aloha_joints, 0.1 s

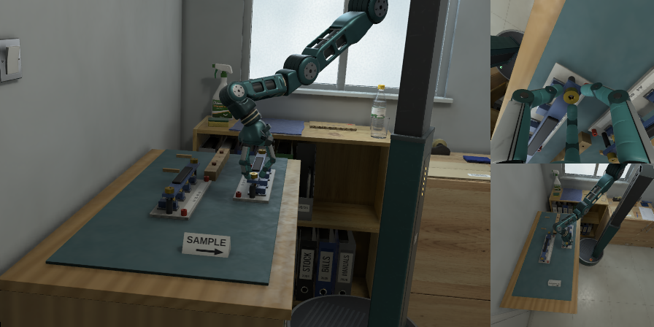R joints -62 48 35 27 -113 45, 266 446 950, 0 0 -100, 93 36 0, 34, tips 0 -25 152, 22 12 152, -22 13 152. Torso joints 813. Base. Camera -368 1832 1409, 41 -87 -27, -90 -44 5
[-1.081, 0.843, 0.606, 0.472, -1.969, 0.786, 0.23, 0.000, -0.025, 0.152, 0.022, 0.012, 0.152, -0.022, 0.013, 0.152, 0.813, 0.000, 0.000, 0.000]

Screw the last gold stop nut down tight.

[-1.090, 0.882, 0.526, 0.424, -1.977, 0.685, 0.23, 0.000, -0.025, 0.152, 0.021, 0.013, 0.151, -0.021, 0.012, 0.152, 0.813, 0.000, 0.000, 0.000]
